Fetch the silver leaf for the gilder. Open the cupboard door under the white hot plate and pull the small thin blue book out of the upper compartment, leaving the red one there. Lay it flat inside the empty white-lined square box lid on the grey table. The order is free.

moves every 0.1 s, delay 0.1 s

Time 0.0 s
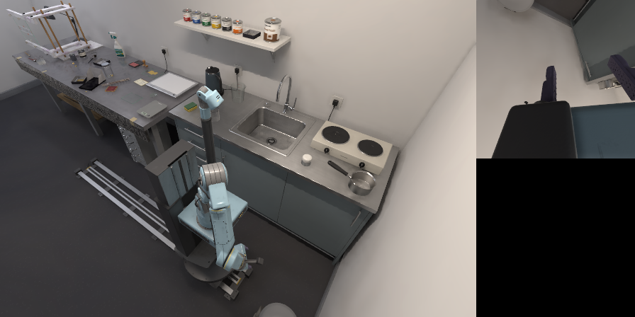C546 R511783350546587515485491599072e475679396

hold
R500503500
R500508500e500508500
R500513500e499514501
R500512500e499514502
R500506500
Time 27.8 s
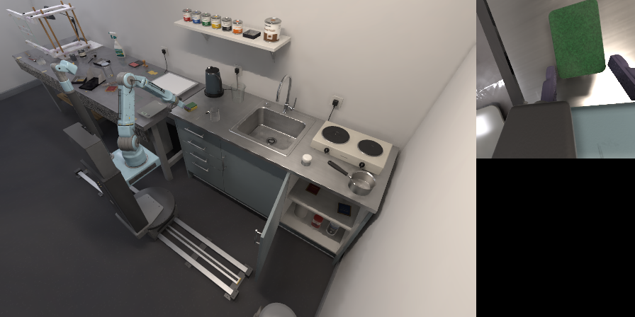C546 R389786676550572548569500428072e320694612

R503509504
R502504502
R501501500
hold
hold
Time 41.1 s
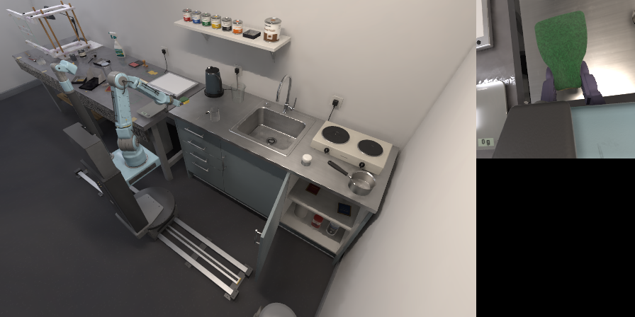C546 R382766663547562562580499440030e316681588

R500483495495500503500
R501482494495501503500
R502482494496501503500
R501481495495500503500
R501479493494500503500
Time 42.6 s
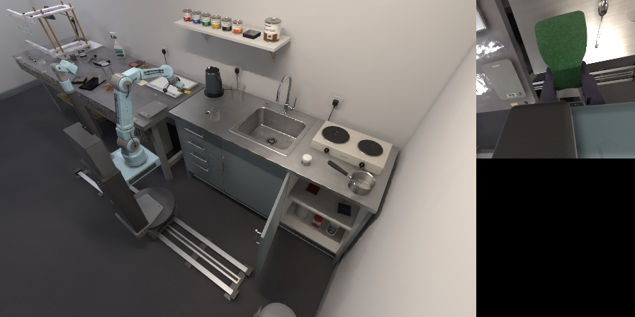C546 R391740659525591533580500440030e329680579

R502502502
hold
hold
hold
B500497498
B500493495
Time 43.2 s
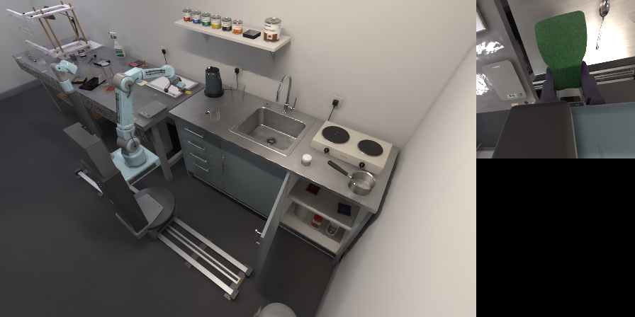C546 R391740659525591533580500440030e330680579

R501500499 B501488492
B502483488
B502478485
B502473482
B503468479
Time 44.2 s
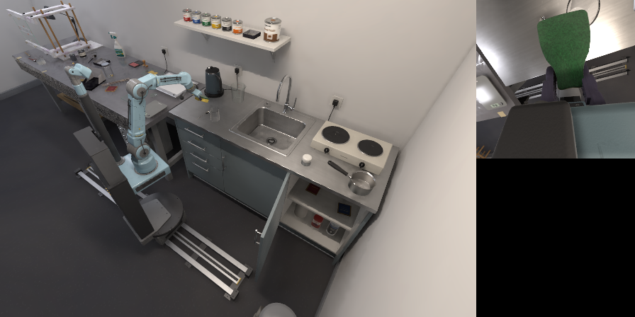C546 R433740627530591529570500429030e363680555

B513444463
B515441461
B518439460
B521437458
B523435457
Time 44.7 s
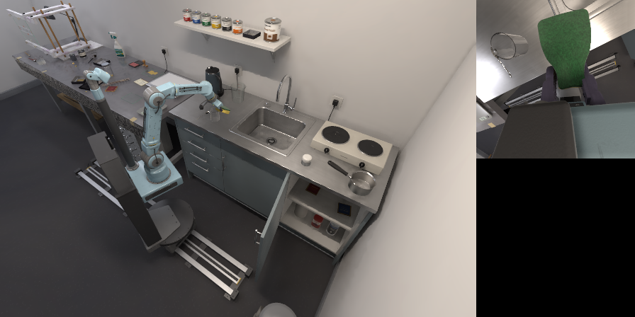C546 R474740591534591525559500419030e395680530

B525435456
B529435455
B532434454
B534435455
B536437455
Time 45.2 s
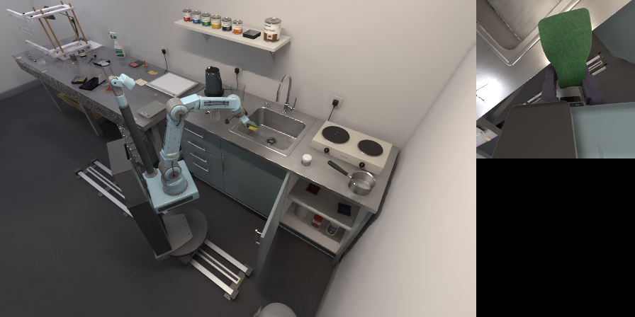C546 R520740546537591518544500410030e432680500

B537439455
B539442456
B540445457
B540447458
B541450458
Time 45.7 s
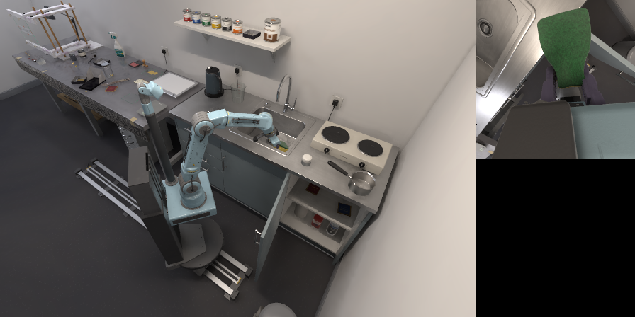C546 R564740496540591511526500404030e466680470

B542453459
B541457462
B539461465
B537464466
B535469469
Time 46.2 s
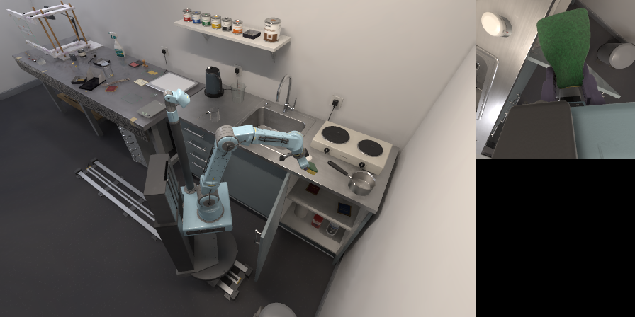C546 R592740460541591506514500401030e494680445

B533473471
B529476474
B526479477
B523483480
B513491483
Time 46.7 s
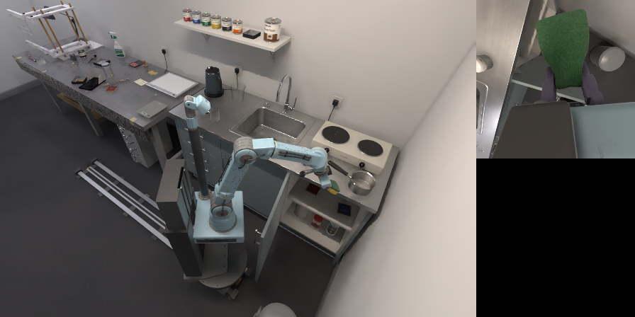C546 R610740432541591502503500400030e511680429

B503498486
B498501490
B499501493
hold
hold
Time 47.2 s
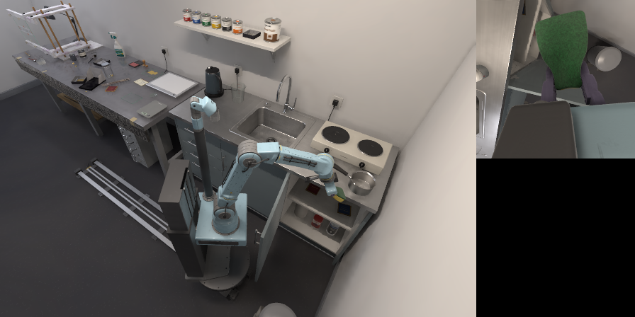C546 R612740425542591500499500400030e511680427

hold
hold
hold
R500501500
R501506502
R503513505501499500500
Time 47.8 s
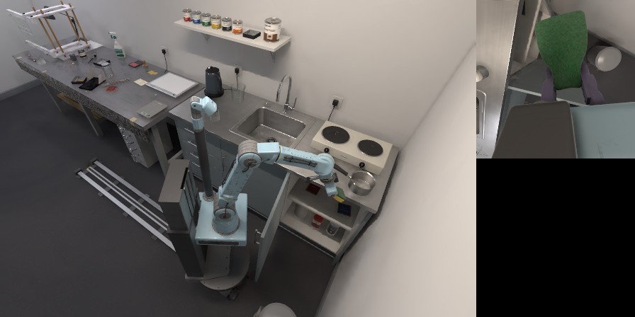C546 R612741425541591500499500400030e512680427

R505523509501498500500
R507532511501497500500
R508540514502496500500
R509545516502496500500
R510547517502497500500
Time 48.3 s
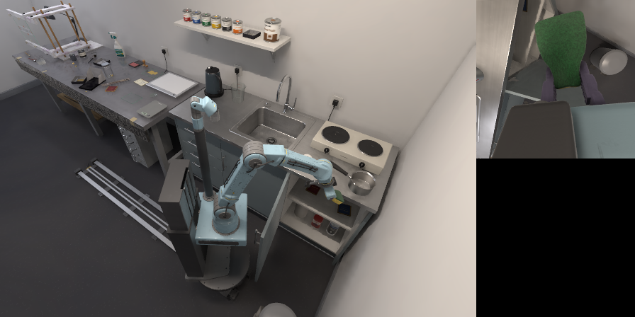C546 R616757431541591504504503400030e520683428

R510548517502497501500
R509547516502496500500
R509547517502496500500
R511547517502496499500
R512547517502496499500
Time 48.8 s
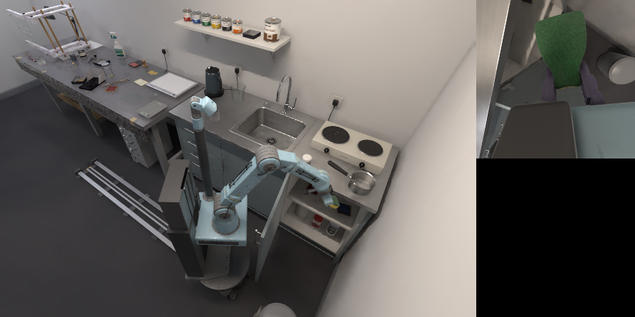C546 R621784441540591510512506401030e536692429

R512546517502497498500
R513545518502497497500
R513545519501497496500
R514545518501496495500
R516545519501496494500
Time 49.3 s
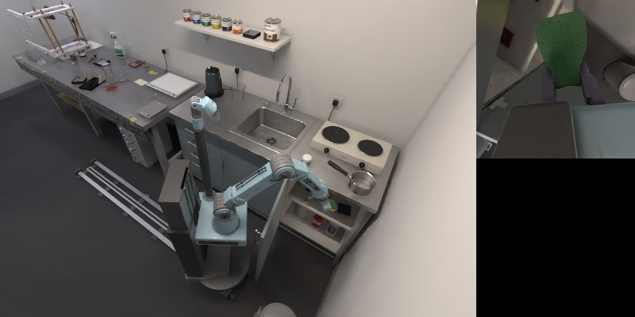C546 R629812452544588516519508402030e554707430

R517544518501497493500
R517543520501497493500
R518542520501497492500
R519543520501497491500
R520542520501498490500
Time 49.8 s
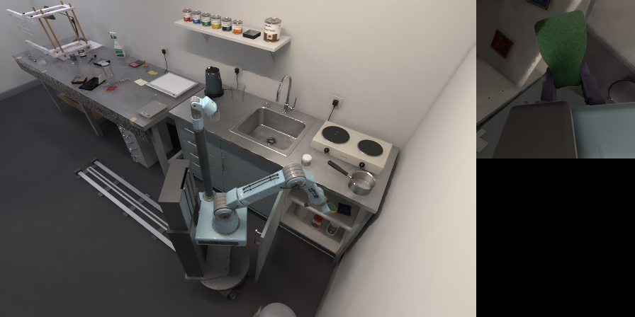C546 R638834461553582520526507404030e569728433

R520541520501498489500
R521541521501497489500
R521541521501497489500
R520540520500498489500
R518537518500498490500
